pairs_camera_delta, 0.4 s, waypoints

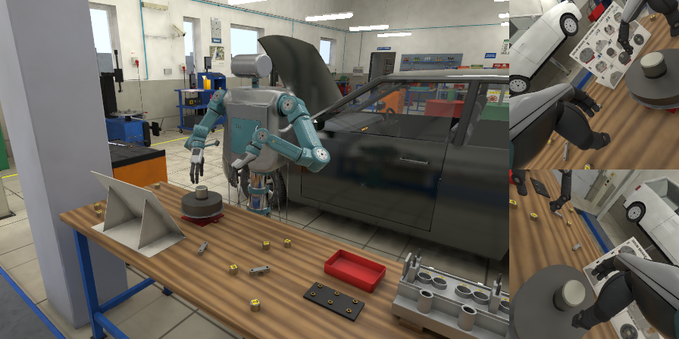R -267 37 1523, 0 95 31, -15 31 -94, 81, tips 15 -1 124, 24 95 126, 6 95 125. L -65 58 1407, 0 95 31, 80 -19 57, 44, tips 15 -17 124, 24 -76 125, 6 -76 125. Base. Camera 715, 1 -95 -31

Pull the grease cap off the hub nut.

R: position x=+11 y=+52 z=+7 rotation rx=+0.2 ry=+3.8 rz=+1.7 grip=-8 thumb thumb_x=+0 thumb_y=+5 thumb_z=+0 index index_x=+0 index_y=-4 index_z=+0 middle middle_x=+0 middle_y=-5 middle_z=+0 | L: position x=+0 y=+0 z=+0 grip=-1 thumb thumb_x=+0 thumb_y=+0 thumb_z=+0 index index_x=+0 index_y=+1 index_z=+0 middle middle_x=+0 middle_y=+0 middle_z=+0
